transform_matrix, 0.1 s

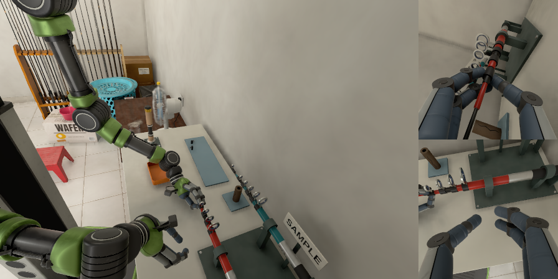R 482 -180 177, 61 16 -78, 28 -96 2, 20, tips 0 -19 145, 12 18 146, -12 17 147. L 539 24 82, 65 -74 17, -2 -24 -97, 0, tips 0 10 145, 12 -13 146, -12 0 142. Base. Camera 512 -447 747, 5 79 -61, 100 0 9
right matrix: 0.744 0.282 0.606 0.482 0.232 -0.959 0.161 -0.180 0.627 0.021 -0.779 0.177; gripper: 0.020; thumb: 0.000 -0.019 0.145; index: 0.012 0.018 0.146; middle: -0.012 0.017 0.147
left matrix: -0.761 -0.022 0.648 0.539 -0.625 -0.242 -0.742 0.024 0.173 -0.970 0.170 0.082; gripper: 0.000; thumb: 0.000 0.010 0.145; index: 0.012 -0.013 0.146; middle: -0.012 0.000 0.142
base: 0.000 0.000 0.000

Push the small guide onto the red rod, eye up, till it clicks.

right matrix: 0.744 0.282 0.606 0.482 0.232 -0.959 0.162 -0.180 0.627 0.020 -0.779 0.177; thumb: 0.000 -0.020 0.146; middle: -0.012 0.018 0.147
left matrix: -0.761 -0.016 0.649 0.544 -0.627 -0.238 -0.742 0.013 0.166 -0.971 0.171 0.084; thumb: 0.000 -0.002 0.139; index: 0.012 -0.001 0.142
